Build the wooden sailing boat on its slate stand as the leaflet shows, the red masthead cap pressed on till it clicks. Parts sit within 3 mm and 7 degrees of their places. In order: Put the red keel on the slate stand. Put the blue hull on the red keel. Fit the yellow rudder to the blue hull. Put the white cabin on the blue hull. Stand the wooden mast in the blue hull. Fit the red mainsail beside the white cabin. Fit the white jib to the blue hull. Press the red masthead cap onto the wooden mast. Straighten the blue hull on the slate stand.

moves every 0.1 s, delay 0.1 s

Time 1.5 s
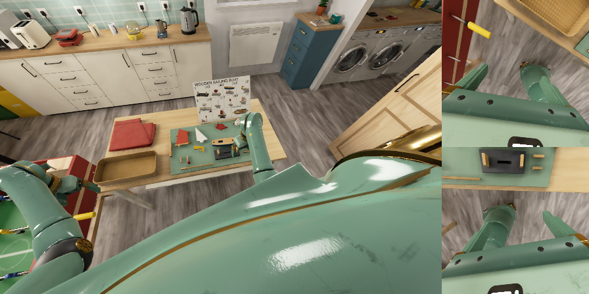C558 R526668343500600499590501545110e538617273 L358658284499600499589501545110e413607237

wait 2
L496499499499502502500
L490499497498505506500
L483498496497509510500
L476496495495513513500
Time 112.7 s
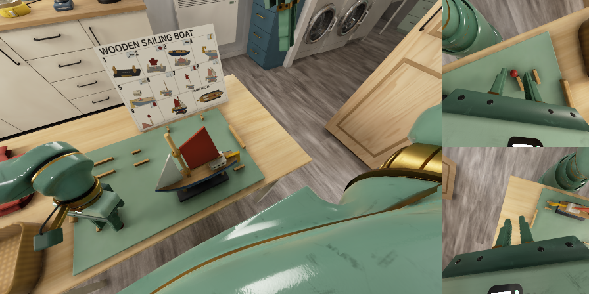C558 R535548345528594481444500417017e581500316 L425616256495594466401500513035e372544231

L500506500500499500500
L501512500
L501515499
L501515499
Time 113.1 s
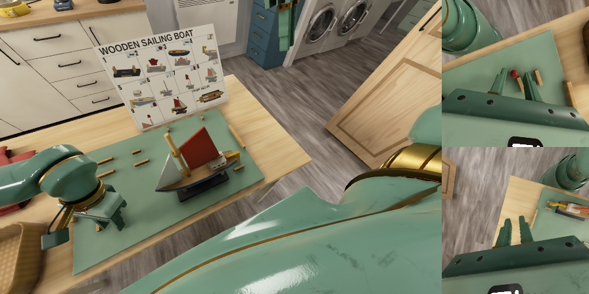C558 R535548345528594481444500417017e581500316 L425620256496594466401500513035e373546232

L500512500500500500500
L500508500
L500504500
L501501500500500500465
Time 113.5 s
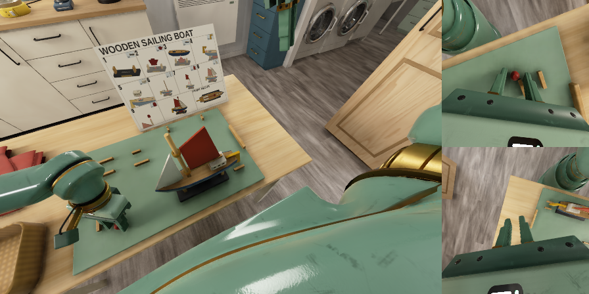C558 R535548345528594481444500417017e581500316 L425624256496594466401500512035e373549232

hold
L503500500
hold
L502499500
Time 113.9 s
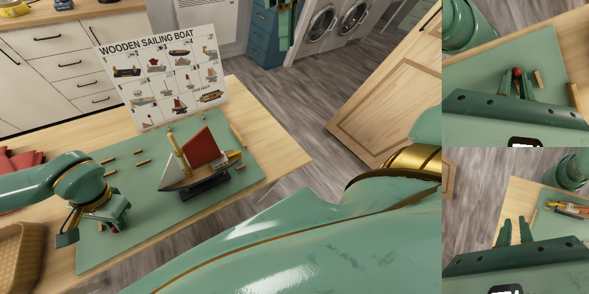C558 R535548345528594481444500417017e581500316 L424624256495594466401500512018e373549232

L502495500
L502489500
L502482500
L501480499
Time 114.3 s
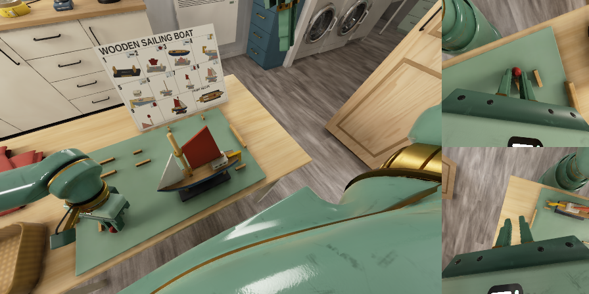C558 R535548345528594481444500417017e581500316 L425621256496594466401500512018e373548232

L500487499
L500495500
hold
hold
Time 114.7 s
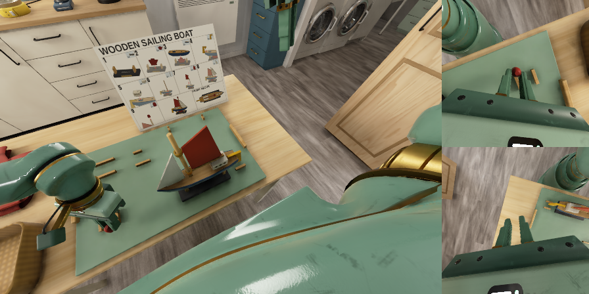C558 R535548345528594481444500417017e581500316 L425617256496594466401500512018e373545232

L501486500500498500500
L502470501501495501500
L506455503502486502500
L512446506502477502500
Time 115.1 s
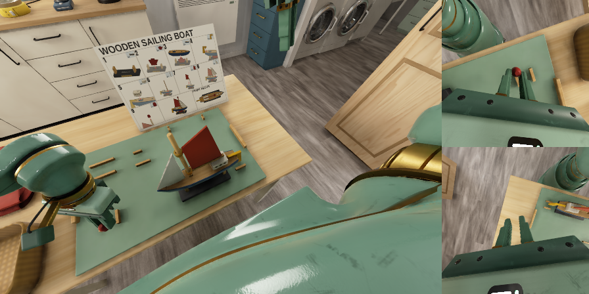C558 R535548345528594481444500417017e581500316 L426608256497594467400499506018e372542231

L517443510502472502500
L522444513502470502500
L526446515502470501500
L530448518501470501500
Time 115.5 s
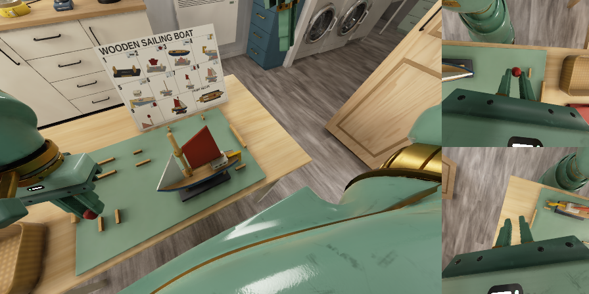C558 R535548345528594481444500417017e581500316 L433585261506596472406496466018e373534231

L534451521500469500500
L538455523499469500500
L540458525498469500500e523483531
L543461526498470499500
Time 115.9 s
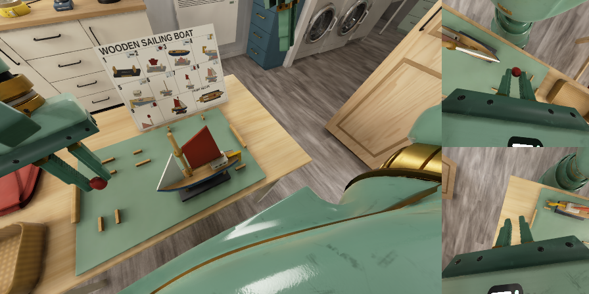C558 R535548345528594481444500417017e581500316 L448564271517596477430495428018e379528242

L545466528498471498500
L546471529497473498500
L541483526498481498500
L532495520499490499500
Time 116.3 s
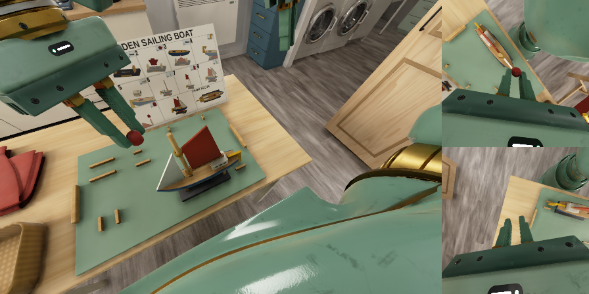C558 R535548345528594481444500417017e581500316 L466551283526595482464492407018e391521255

L519503512
L508505505
L502504501501499499500
hold
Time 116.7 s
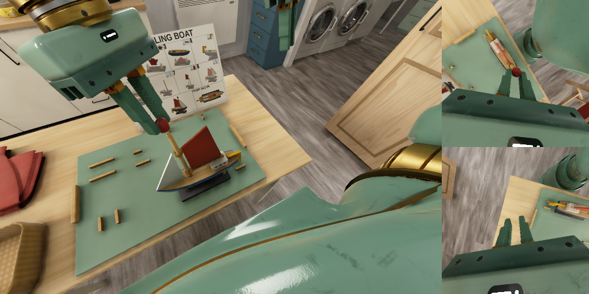C558 R535548345528594481444500417017e581500316 L473552287528595483469492405018e398521261

hold
hold
L502503499501500500500
L504506498502500500500
L503506499
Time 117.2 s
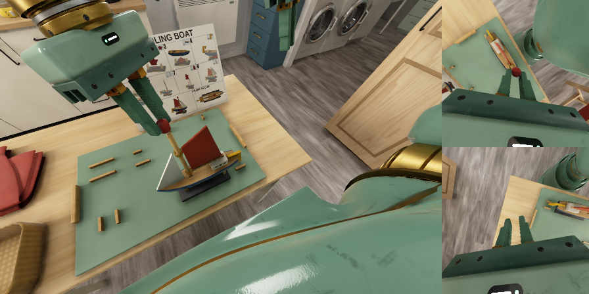C558 R535548345528594481444500417017e581500316 L473553287528595484469493405018e398522261

L501505500
L500504500
L500503499
L500502499
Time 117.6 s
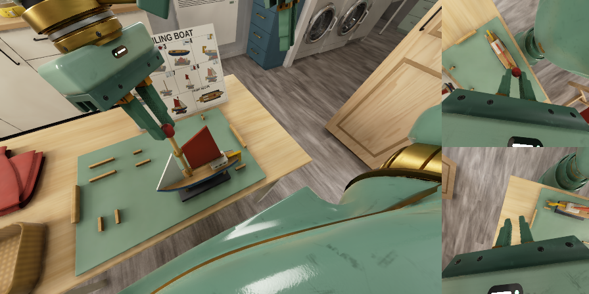C558 R535548345528594481444500417017e581500316 L474555287528595485469494405018e398524262

L500502499
L500502499
hold
hold
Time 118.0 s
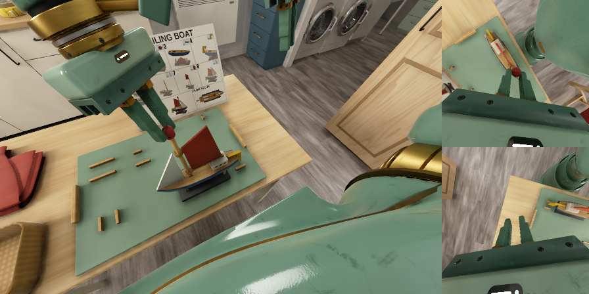C558 R535548345528594481444500417017e581500316 L474556287528595485469494405018e397524262

hold
L501502500
L501504500
L500505499
L500505499
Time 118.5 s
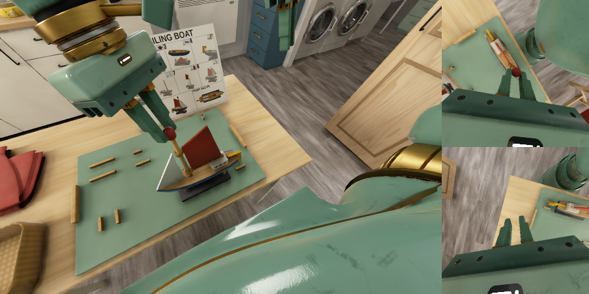C558 R535548345528594481444500417017e581500316 L474557287528595485469494405018e397525262

L500505500
L500507500500500501500
hold
hold
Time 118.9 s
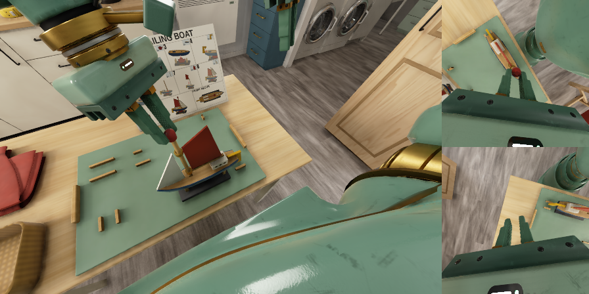C558 R535548345528594481444500417017e581500316 L474558287529595485469495405018e397526262

L500503500
L500501500
L500498500
L499496500499500501500
L499495500
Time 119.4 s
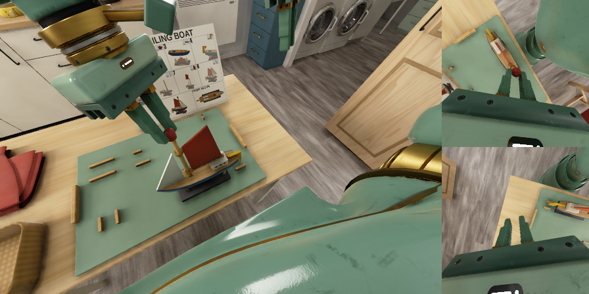C558 R535548345528594481444500417017e581500316 L474558287528595485469494405018e397525262

hold
L499498499499500501500
hold
L500499499
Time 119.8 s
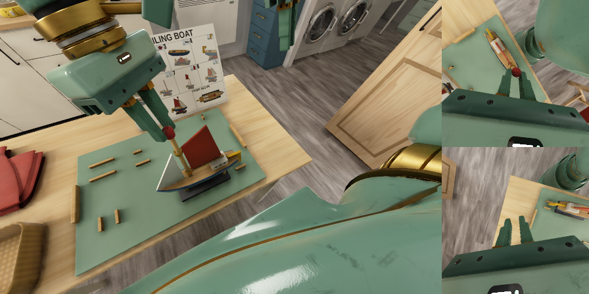C558 R535548345528594481444500417017e581500316 L473557287528595484469493405018e398524262

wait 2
L502500500
L503501500499500502500
L504502500
L503502500500500501500
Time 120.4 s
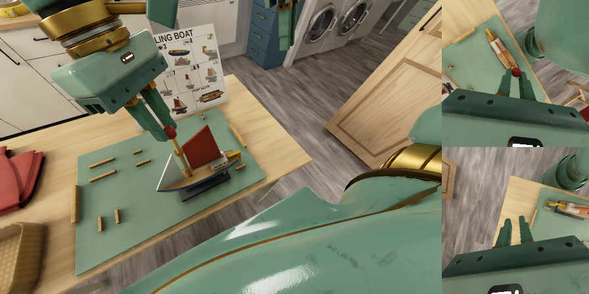C558 R535548345528594481444500417017e581500316 L474557288527595484469493405018e399524263

L501502500
L500502499
hold
hold
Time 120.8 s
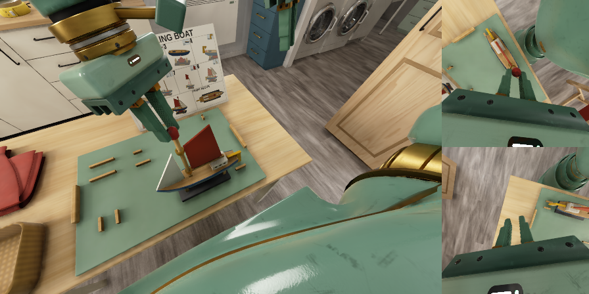C558 R535548345528594481444500417017e581500316 L475558288526595484469492405018e400524263

L501500500
hold
L500500499500500500513
L500500499
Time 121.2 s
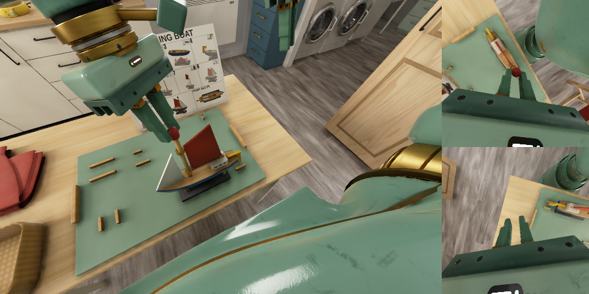C558 R535548345528594481444500417017e581500316 L475558288526595484469492405020e400524263

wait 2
L500498500
L498493500
L495487501
L484483498501500501500
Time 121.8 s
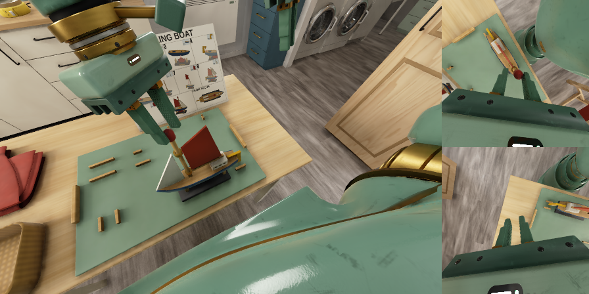C558 R535548345528594481444500417017e581500316 L475557288526595484469492405031e400523263

L472484494501500502500
L457495487502500503500
L447509482502500504500
L443518479502500504500
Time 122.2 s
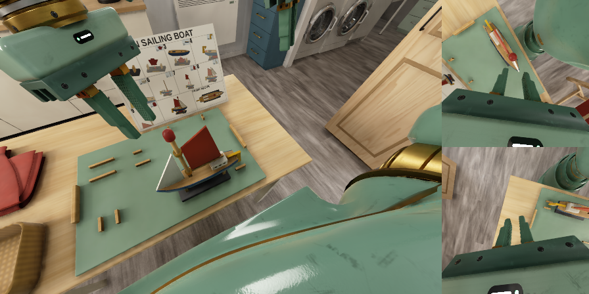C558 R535548345528594481444500417017e581500316 L463552286523596486470493405031e392519255

L444522478502500504500
L445523478503500505500
L446524479502500505500
L446525479502500505500
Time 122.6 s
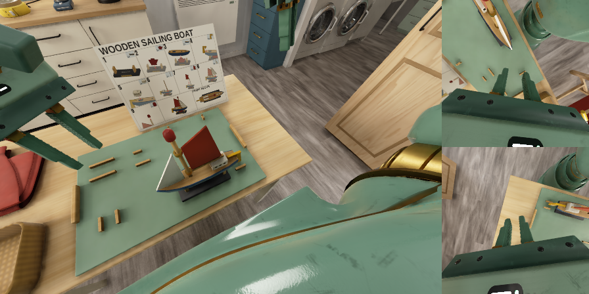C558 R535548345528594481444499417017e581500316 L439561277518598490470496405031e377524236

L445525478502500505500
L446525478502500504500
L448525479502500504500
L455522482502500504500
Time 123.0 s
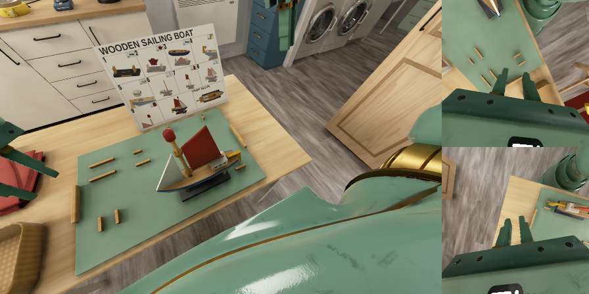C558 R535548345528594481444500417017e581500316 L416571267513599493471497404031e368530213

L466517486502501504500
L479511492
L488506496500500502500
L495503498
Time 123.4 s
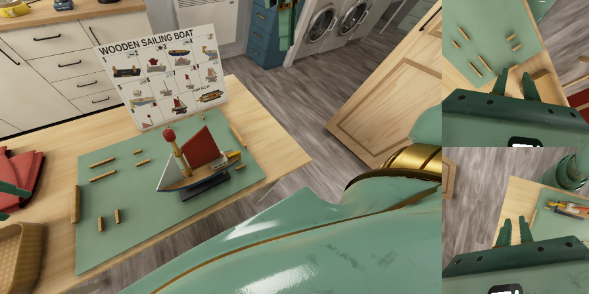C558 R535548345528594481444500417017e581500316 L401579261509600496470498405031e367534199

hold
hold
hold
R495502491501509502540
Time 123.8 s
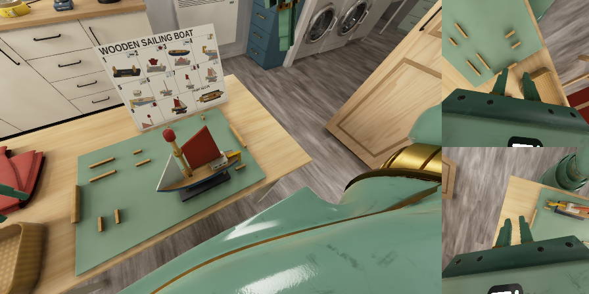C558 R535548345528594481444500417017e581500316 L400580261508600495470498405031e367534198

R489507482503518504540
R484518475503528506540
R480528471502535507526
R479534469501538508500
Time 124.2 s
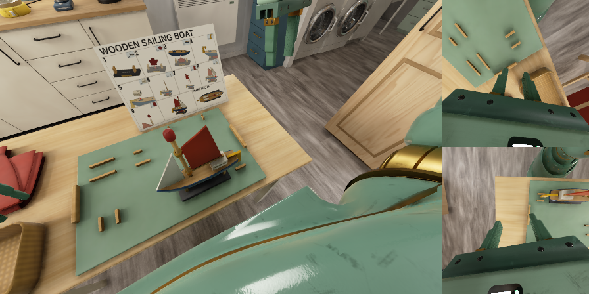C558 R530553337515596478421498438073e586506318 L400580261508600495470498405031e367534198

R478535469499539508500
R479535469496540507500
R479535470494540507500
R478535471492539507500e517525494
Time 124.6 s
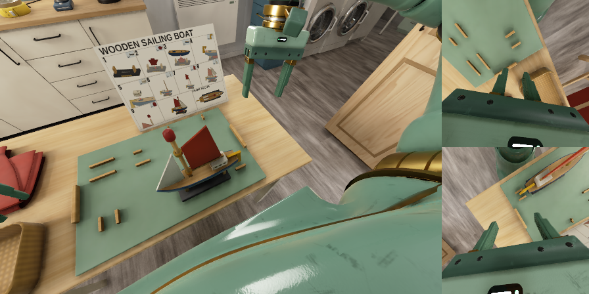C558 R522566325494596474402490484076e594523319 L400580261508600495470498405031e367534198

R478535471489538507500
R479535472487538507500
R479536473485537506500
R479536473483536506500
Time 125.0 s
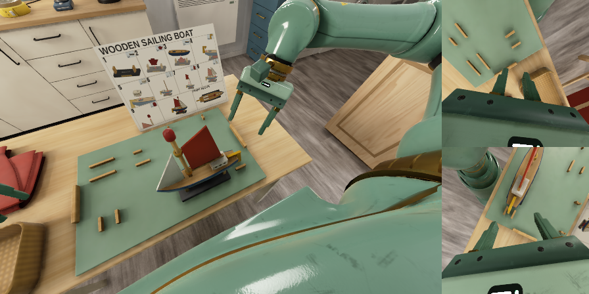C558 R512584312467590471413484547076e601534317 L400580261508600495470498405031e367534198

R479534474483534506500
R482528478484529505500
R485522483486522504500
R491514490491513503500
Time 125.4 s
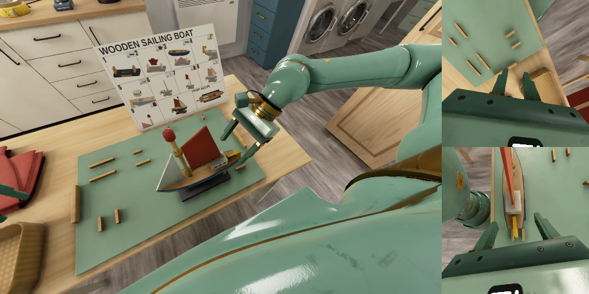C558 R503597302448580470444495583076e604542315 L400580261508600495470498405031e367534198

R495508495495507502500
R498503498
hold
hold
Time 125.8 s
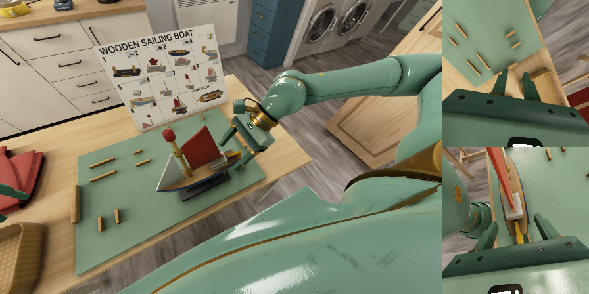C558 R501600300443577470453500588076e604545315 L400580261508600495470498405031e367534198

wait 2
R496505498
R491510496
R490513495
R491513495
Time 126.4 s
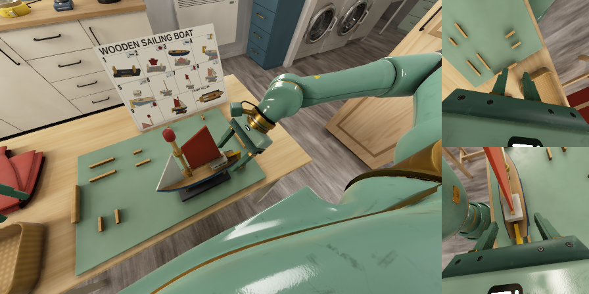C558 R499602299443576470452499588076e602546316 L400580261508600495470498405031e367534198

R493509496e490501507
R495506497
R498503499
hold
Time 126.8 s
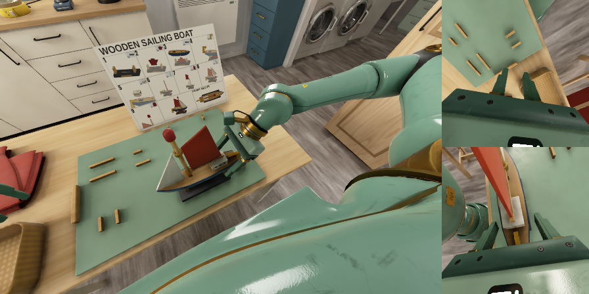C558 R496607298443576470452499588076e598548319 L400580261508600495470498405031e367534198

R500500500
R500500499500501499460
R500500499500501499460
R500500499500500500460
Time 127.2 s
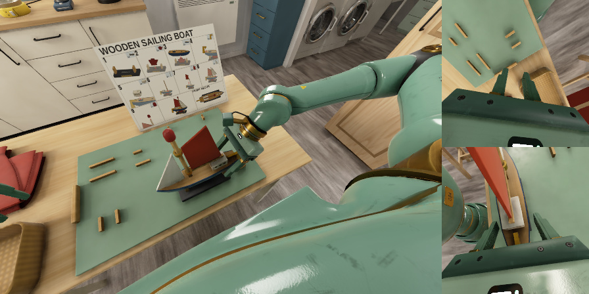C558 R496607297444577470453500588058e598548320 L400580261508600495470498405031e367534198

R500500500500500501490
R501499500500500500490
R501499500500500500490
R501500501
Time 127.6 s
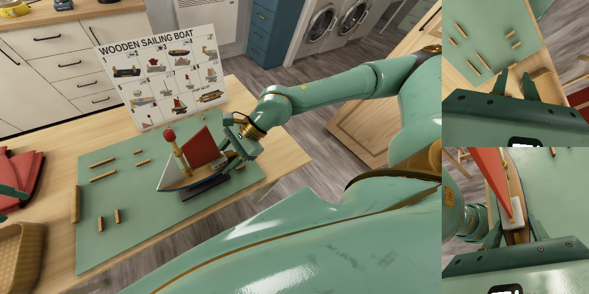C558 R496607298443577470453500588053e598548319 L400580261508600495470498405031e367534198

R502500501500501500500
hold
hold
R501500500500500500521
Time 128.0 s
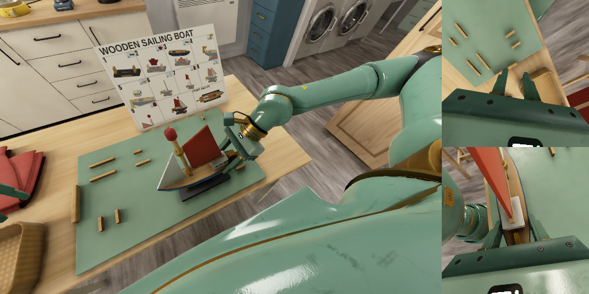C558 R496607298443577470454500589053e598548319 L400580261508600495470498405031e367534198

hold
R501498500
R503494501
R507490503
